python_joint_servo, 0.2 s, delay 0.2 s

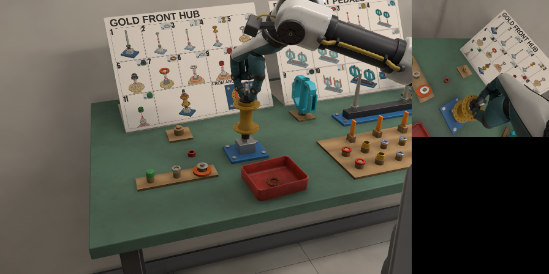R joints 3 43 112 26 -77 33, 456 -431 143, 0 1 -100, 95 -32 0, 4, tips 15 34 124, 16 61 125, 6 44 66, -10 40 58, -21 41 53. Torso joints 457. Base. Camera 164 245 458, 44 -75 -50, -87 -49 -4
arm.servo_j([0.055, 0.754, 1.946, 0.453, -1.347, 0.578])
arm.gripper.move(0.004)
arm.move_thumb(0.015, 0.034, 0.124)
arm.move_index(0.016, 0.061, 0.125)
arm.move_middle(0.006, 0.044, 0.066)
arm.move_ring(-0.010, 0.040, 0.058)
arm.move_little(-0.021, 0.041, 0.053)
torso.move(0.457)
base.move(0.000, 0.000, 0.000)

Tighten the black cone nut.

arm.servo_j([0.319, 0.332, 1.730, -0.284, -1.779, 1.066])
arm.gripper.move(0.000)
arm.move_thumb(0.016, 0.049, 0.119)
arm.move_index(0.018, 0.045, 0.119)
arm.move_middle(0.006, 0.045, 0.062)
arm.move_ring(-0.011, 0.042, 0.056)
arm.move_little(-0.021, 0.042, 0.051)
